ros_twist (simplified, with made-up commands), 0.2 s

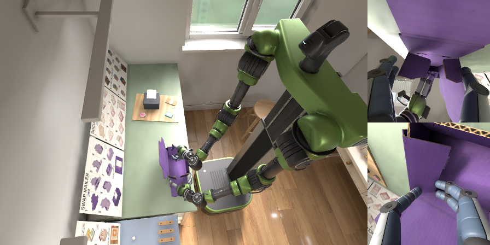R 470 -110 62, 40 -40 -83, -17 86 -49, 27, tips 0 -22 145, 12 22 147, -12 21 147. L 449 60 40, -2 -81 -59, 100 -2 -2, 126, tips 0 75 145, 12 -71 148, -12 -70 148. Base. Camera 591 453 1387, -15 -51 -85, -98 18 6

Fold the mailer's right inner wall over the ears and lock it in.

right_twist: {linear: {x: 0.001, y: 0.000, z: -0.004}, angular: {x: 0.01, y: 0.01, z: 0.01}}
right_gripper: {position: 0.027}
right_thumb: {thumb_x: 0.000, thumb_y: 0.000, thumb_z: 0.000}
right_index: {index_x: 0.000, index_y: 0.000, index_z: 0.000}
right_middle: {middle_x: 0.000, middle_y: 0.000, middle_z: 0.000}
left_twist: {linear: {x: 0.001, y: 0.002, z: -0.001}, angular: {x: 0.00, y: 0.00, z: 0.00}}
left_gripper: {position: 0.126}
left_thumb: {thumb_x: 0.000, thumb_y: 0.000, thumb_z: 0.000}
left_index: {index_x: 0.000, index_y: -0.005, index_z: -0.001}
left_middle: {middle_x: 0.000, middle_y: -0.007, middle_z: 0.000}
cmd_vel: {linear: {x: 0.000, y: 0.000}, angular: {z: 0.00}}
